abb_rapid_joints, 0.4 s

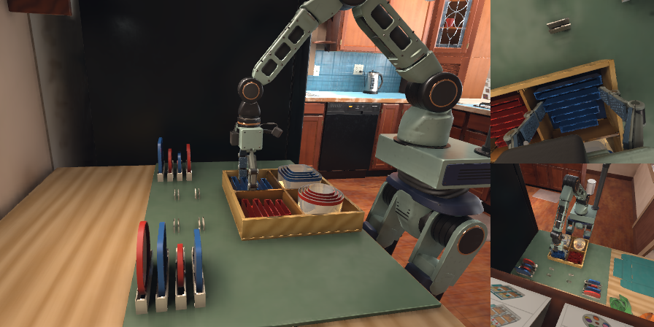R joints 10 42 2 100 -2 38 -8, 528 -76 43, -1 0 -100, 1 -100 0, 122. Torso joints 423. Base. Camera 718 786 408, -20 -93 -32, -98 19 4
MoveAbsJ [10.4,42.3,2.1,100.3,-2.2,38.1,-7.8], vmax, fine, tool0;
g_MoveTo 121.7;
Set_torso [422.5];
Set_base [0.0,0.0,0.0];

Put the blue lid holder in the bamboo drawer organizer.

MoveAbsJ [10.5,39.4,2.4,100.4,-1.9,40.8,-7.9], vmax, fine, tool0;
g_MoveTo 123.7;
